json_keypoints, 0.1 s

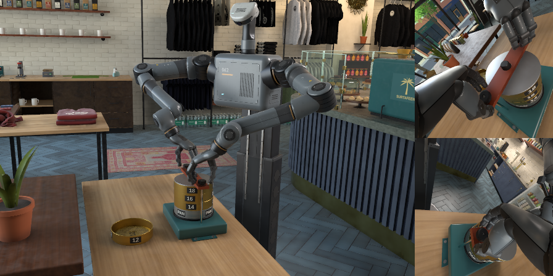R 387 -82 226, 1 0 -100, -27 96 0, 46, tips 17 15 124, 26 78 124, 6 78 125, -15 78 121. L 506 90 226, -1 0 -100, -44 90 0, 46, tips 17 -16 124, 26 -78 124, 6 -79 125, -15 -78 121. Base. Camera 1703 960 746, -79 -56 -23, -58 81 2
{"right": {"points": [386.3, -82.1, 345.8, 396.4, -114.2, 225.9, 378.6, -50.2, 225.7], "thumb": [16.7, 15.0, 123.7], "index": [26.3, 77.6, 124.3], "middle": [5.6, 78.2, 124.7], "ring": [-15.4, 78.0, 120.9]}, "left": {"points": [507.0, 90.1, 346.1, 491.5, 119.2, 226.1, 520.5, 59.9, 226.1], "thumb": [16.9, -15.7, 123.6], "index": [26.4, -77.9, 124.4], "middle": [5.6, -78.6, 124.9], "ring": [-15.4, -78.0, 121.4]}, "base": [0.0, 0.0, 0.000]}

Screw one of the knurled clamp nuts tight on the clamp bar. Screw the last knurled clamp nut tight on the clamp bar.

{"right": {"points": [386.1, -81.8, 345.4, 395.8, -113.9, 225.4, 377.1, -50.1, 225.3], "thumb": [16.3, 14.2, 122.9], "index": [26.5, 77.4, 124.1], "middle": [5.6, 78.1, 124.6], "ring": [-15.0, 78.1, 120.8]}, "left": {"points": [507.2, 89.9, 345.7, 491.0, 118.8, 225.6, 521.2, 59.3, 225.8], "thumb": [17.1, -15.2, 123.8], "index": [26.1, -78.1, 124.4], "middle": [5.6, -79.2, 124.4], "ring": [-15.5, -78.1, 121.4]}}
